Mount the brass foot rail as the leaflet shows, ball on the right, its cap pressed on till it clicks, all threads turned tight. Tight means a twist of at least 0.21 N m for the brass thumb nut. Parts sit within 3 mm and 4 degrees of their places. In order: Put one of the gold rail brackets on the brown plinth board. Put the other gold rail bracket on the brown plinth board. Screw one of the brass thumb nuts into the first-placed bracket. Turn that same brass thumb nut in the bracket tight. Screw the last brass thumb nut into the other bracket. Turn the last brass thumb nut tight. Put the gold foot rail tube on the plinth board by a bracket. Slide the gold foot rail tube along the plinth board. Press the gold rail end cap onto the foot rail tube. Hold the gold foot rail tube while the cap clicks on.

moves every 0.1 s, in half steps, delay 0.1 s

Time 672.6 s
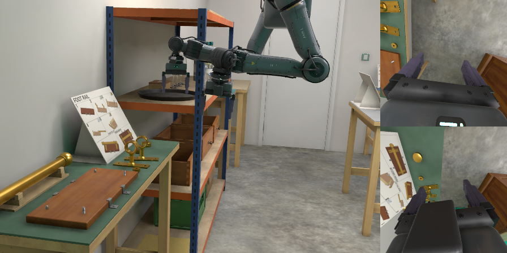C512 R488561727500599487600501508094e573525755 L530570638494599509599507485094e618523639

hold
R508506499503494503500 L493502504497518503500
R518516498507482508500 L481504514491546511500
R534532502513468515500 L475504520486566515500
R546546506518458524497 L471504522485574517496
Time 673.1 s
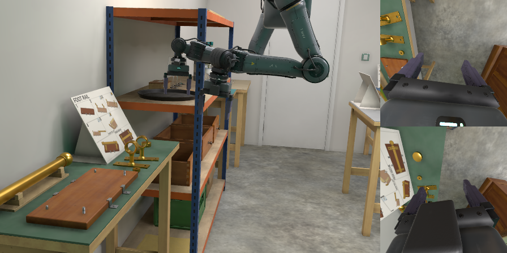C512 R492565727495600492597507521094e579528758 L526571640489599505589512456094e618523639

R555560508517450528500 L469504522483576518500
R562568510514446531495 L469504527481574519494
R566570509510446531500 L466502525479574521500
R569570507504448526500 L467502527478574522500
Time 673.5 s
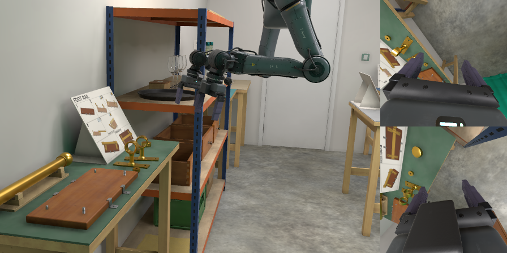C512 R505579729474597497578523558089e600532771 L519572645477597500548511413094e619523638

R572568509499452523500 L468500533478572522500
R575564506494456521497e621486504 L468496533476572522494
R577560511491460518500e609478501 L468494539476572522500
R577558518488464516500e593474508 L469492541476572522497
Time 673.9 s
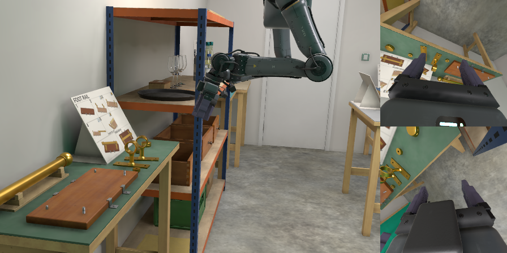C512 R522594732463591482549535580086e625529774 L512571653461592499493496400084e618521624

R579554523486470515500e579472523 L470488545474572523500
R577552532483478514496 L471486549474570523497e436488411
R570550543486488515500 L470480551471570522500e426490427
R566548557490498516500 L470476558469570522497
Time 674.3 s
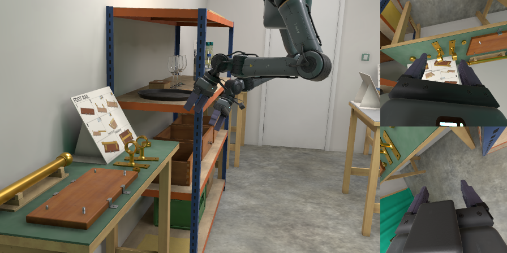C512 R538605739457584466530549582082e640522781 L505568663447585505445471422078e604518605

R564546562492510515500 L466470557467570523500
R560544565497522516497 L464464558467568521497
R557538562503532516500 L464460564464566518500
R555526556507536517500 L462458566459566517500
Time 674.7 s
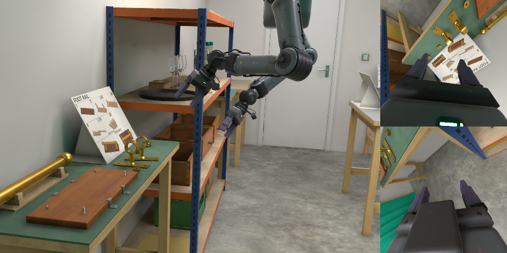C512 R550614751445578469534554577079e649517784 L498562674440579513423448463072e589517598

R547514542507534515500 L460456567457566516500
R534504527506526511500 L465456570454564514495
R517498515504516507500 L470456572452560513500
L474458569450558514500
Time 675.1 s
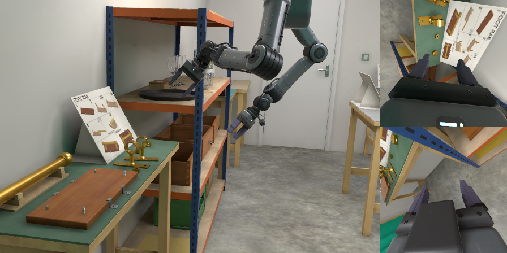C512 R560616760432572486545555570079e659511775 L489551691438577515428437530067e558516601

R500500500 L477462566448558514500
L480464563446556515497
L481464559444552516500
L481466552443548518500
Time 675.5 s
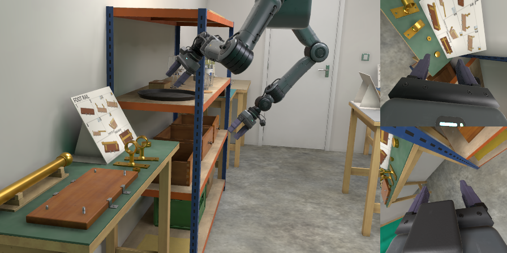C512 R560616760432572487545555570079e659511774 L484543705435576510458454579064e537512612

L482466548441546521500
L480466542440544521500
L483472533447534519500
L488480523463522516497
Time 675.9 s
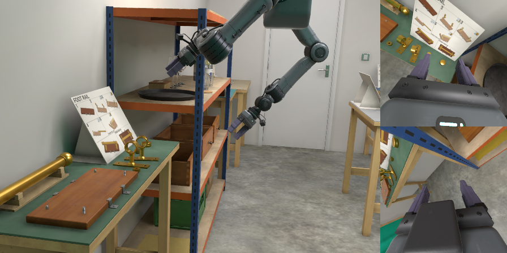C512 R560616760432572487545555570079e659511774 L479536714426567500492491599064e522504624

L493488513480512509497
L497496505492506502497
L498500501500500500497
L499500498502500499497
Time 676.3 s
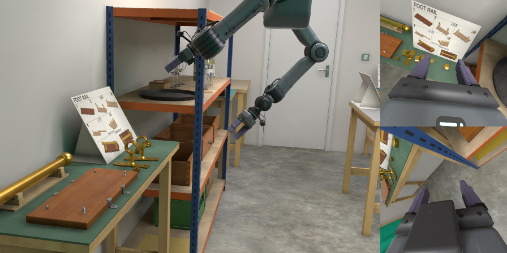C512 R560616760432572487545555570079e659511774 L478534716423564498498501600061e519502627

hold
hold
hold
B500501500
B502509500
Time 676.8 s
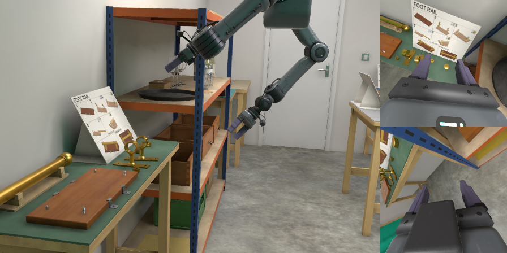C512 R560616760432572487545555570079e659511774 L478534716423564498498500600061e520502626

B504523500
B506538500
B508549500
R499500496500502500500 B509554501
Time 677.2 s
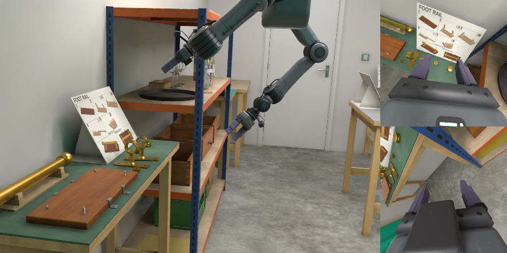C512 R556616749432572487545555570079e656511766 L474534704423564498498500600061e516502618

B510555501
B509551500
B507542500
L501500504 B505530500
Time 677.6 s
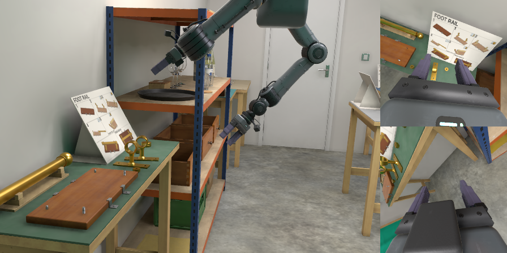C512 R547616726432572487546555570079e648511743 L466534682423564498498500600061e508502595

B503515500
hold
hold
hold
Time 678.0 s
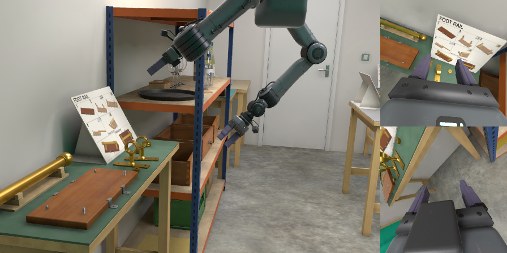C512 R545616721432572487546555570079e645511735 L464534677423564498498500600061e505503587

hold
hold
hold
hold
R500506500 L500506500
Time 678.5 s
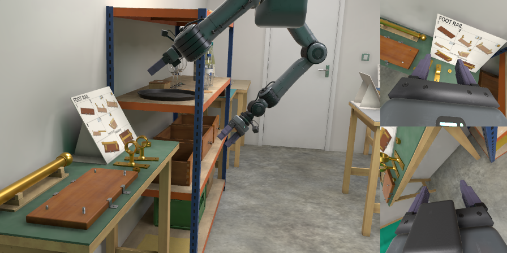C512 R545616721432572487546555570079e645511735 L464534677423564498498500600061e505503587

R500514500e500514500 L500514500e500514500
R500524500e502526499 L500524500e500530500
R500532500e503536501 L500534500e502538499
R500540500e500540500 L500540500e500538500
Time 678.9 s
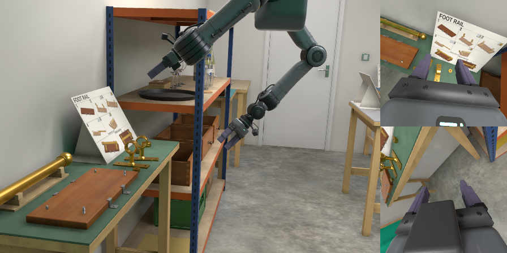C512 R545621721432572487546555570079e645516735 L464540676423564498498500600061e505508587

R500548500e496544499 L500548500e498540501
R500550500e496544499 L500548500e498538501
R500546500e496542499 L500546500e498538501
R500538500e500540500 L500540500e500540500
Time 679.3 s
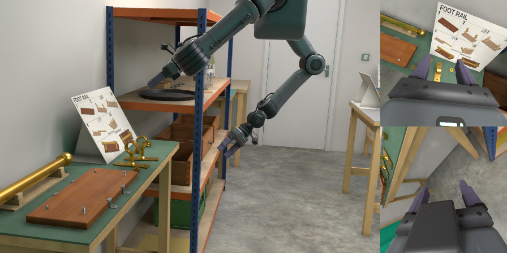C512 R545631721432572487546555570079e644524735 L464549677423564498497500600061e505514587

R500538500e502540499 L500538500e500542500
R500544500e500542500 L502544499e500542500
R500542500e500542500 L500542500e500542500
R500540500e500540500 L500540500e500542500
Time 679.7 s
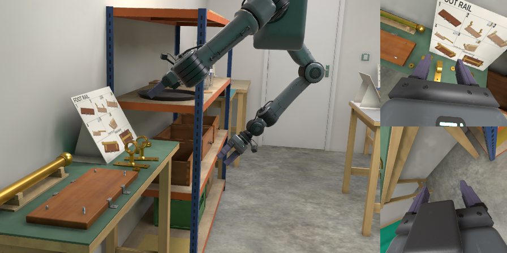C512 R545641721432572487546555570079e644535735 L464559676423564498498500600061e505525587

R500538500e500540500 L500538500e500542500
R500540500e500542500 L500542500e500540500
R500540500e500540500 L500540500e500542500
R500540500e500540500 L500540500e500540500
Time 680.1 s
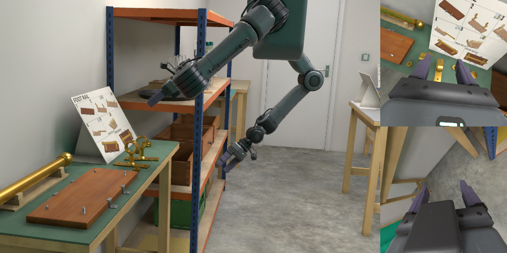C512 R545650721432572487546555570079e644544735 L464568676423564498498500600061e505534587

R500538500e500540500 L500538500e500540500
R500540500e500540500 L500540500e500540500
R500540500e500540500 L500540500e500540500
R500540500e500540500 L500540500e500540500
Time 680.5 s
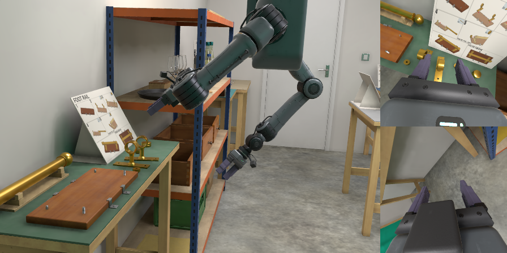C512 R545658721432572487546555570079e644551735 L464576676423564498498500600061e505541587

R500542500e500540500 L500540500e500540500
R500540500e500540500 L500540500e500540500
R500540500e500540500 L500540500e500540500
R500540500e500540500 L500540500e500540500
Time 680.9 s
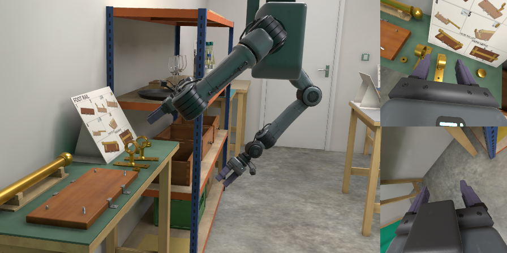C512 R545668721432572487546555570079e644562735 L464586676423564498498500600061e505552587

R500538500e500540500 L500538500e500540500
R500534500e503538501 L500536500e500542500
R500530500e507536502 L500530500e503544501
R500520500e504526501 L500520500e503534501
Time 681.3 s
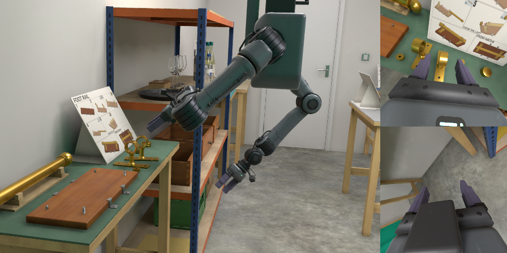C512 R545676721432572487546555570079e644570735 L464594676423564498498500600061e505561587

R500512500e502512499 L500510500e500516500
R500504500
L500502500
hold
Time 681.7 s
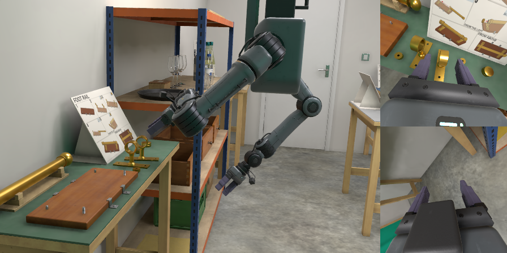C512 R545677721432572487546555570079e645572735 L464595676423564498498500600061e505563587

hold
hold
L490516501
L480534502
L471550503
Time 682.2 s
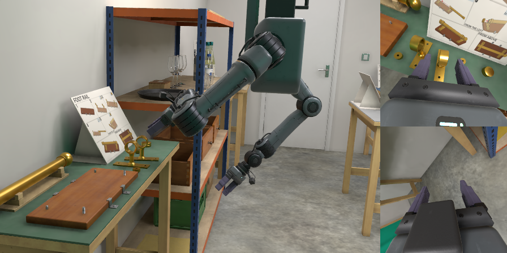C512 R545677721432572487546555570079e645572735 L462598677423564498498500600061e504563587

L465558503
L458552501
L460542500500500500460
L470528499500500500460
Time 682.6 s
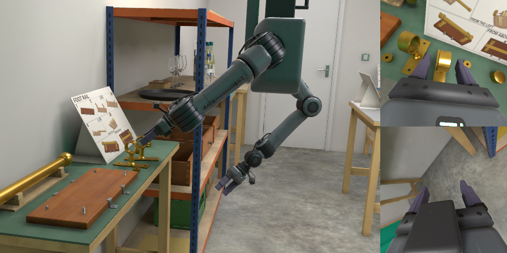C512 R545677721432572487546555570079e645572735 L454609677423564498497500600061e502560589

L481518500499500498460
L490508501
L498504501
L500502500500500500468
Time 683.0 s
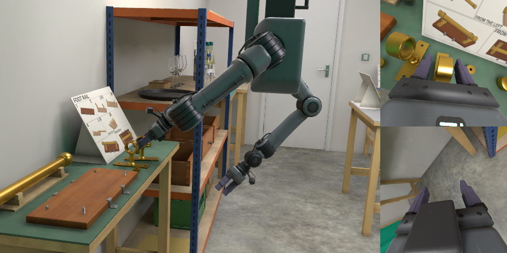C512 R545677721432572487546555570079e645572735 L450612677424565498497500600050e502560590

L499500498
hold
hold
hold
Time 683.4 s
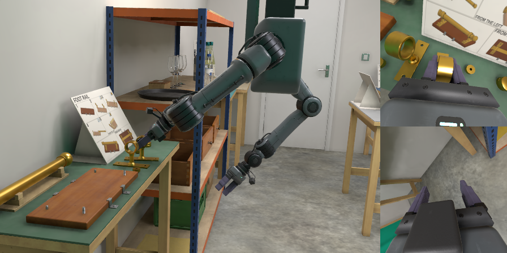C512 R545677721432572487546555570079e645572735 L450612677424564498497500600030e502560590

L500482500
L501460497500502500500
L501434491500504500500
L501416483502504499500
L502410472502504499500
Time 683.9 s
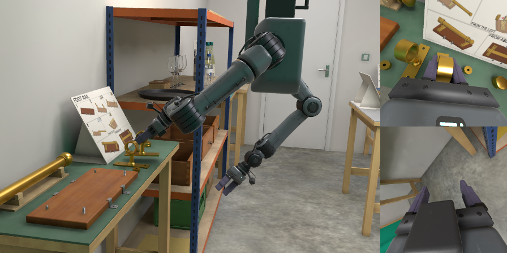C512 R545677721432572487546555570079e645572735 L451605676424565499499501600030e504562587

L501412458502506499500
L492424442503506501500
L480440429502506506500
L466462419501506510500
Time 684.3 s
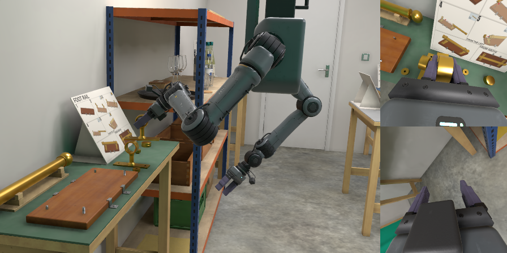C512 R545677721432572487546555570079e645572735 L450585665424565504504499600030e517570577

L456482413500508513500
L451502413499508511500e516450405
L451514413499508509500e518446412
L456526415497508503500e530464430
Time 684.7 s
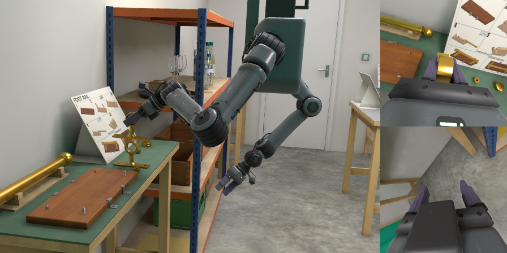C512 R545677721432572487546555570079e645572735 L442583648420559508509499600030e521564562

L461534416496508495500e537482451
L466544419499506490500e532484461
L470548419498506488500
L475544426499504492500
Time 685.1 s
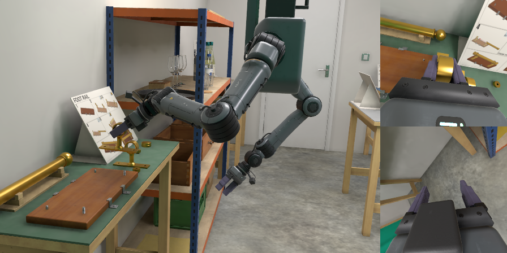C512 R545677721432572487546555570079e645572735 L433592627423562512516500599030e529556548

L478534436499504496500
L484524450
L491510465
L496502482
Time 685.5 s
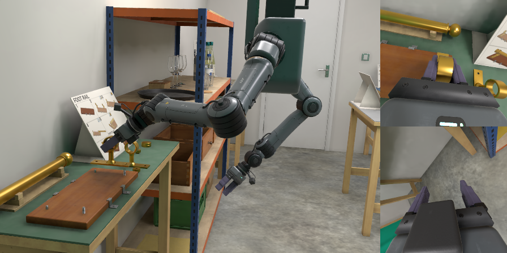C512 R545677721432572487546555570079e645572735 L429599614425565514519500598030e532552542

hold
hold
hold
hold
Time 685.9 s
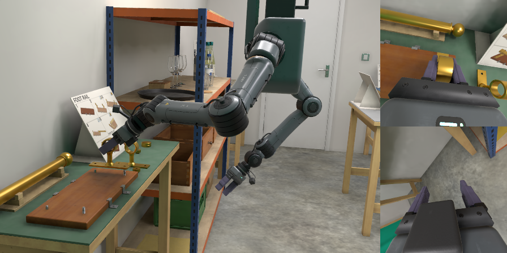C512 R545677721432572487546555570079e645572735 L429600613425565514518500598030e532552542

hold
L498496501
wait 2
L500498500
hold
L500502500
